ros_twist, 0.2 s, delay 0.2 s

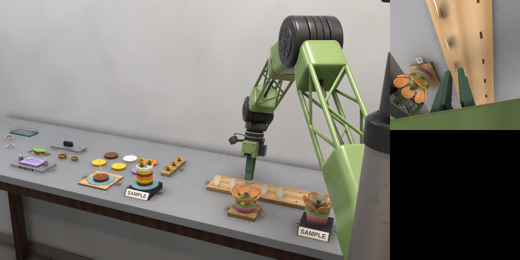R 924 16 52, -21 13 -97, 82 -52 -24, 14. Base. Camera -390 433 695, 93 -16 -32, -17 -99 2

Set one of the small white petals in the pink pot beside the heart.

twist: {linear: {x: -0.006, y: 0.005, z: -0.028}, angular: {x: 0.00, y: 0.00, z: 0.00}}
gripper: {position: 0.014}
cmd_vel: {linear: {x: 0.000, y: 0.000}, angular: {z: 0.00}}
